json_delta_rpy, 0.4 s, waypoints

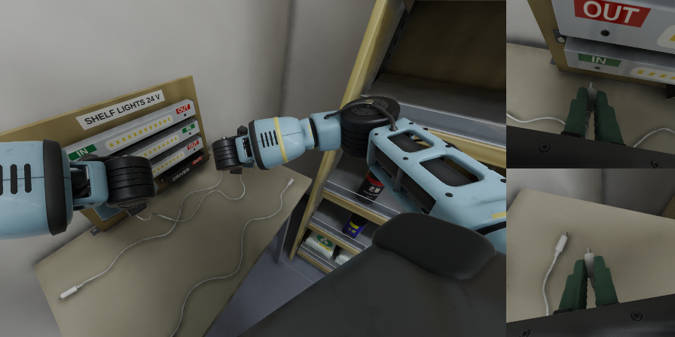R 647 -237 65, 55 -43 -72, -57 -82 4, 10. L 582 120 124, 57 35 -74, 42 -90 -10, 10. Base. Camera 186 -38 501, 65 -34 -68, -47 -88 0

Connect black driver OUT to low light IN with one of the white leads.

{"right": {"position": {"x": 15.2, "y": 58.1, "z": -0.7}, "rotation": {"roll": -1.4, "pitch": 1.1, "yaw": 28.3}, "grip": 0.00}, "left": {"position": {"x": -0.6, "y": -0.6, "z": 0.3}, "rotation": {"roll": 0.0, "pitch": -0.1, "yaw": 0.1}, "grip": 0.01}, "base": {"forward": 0.1, "left": 0.0, "turn_left": 0.0}}
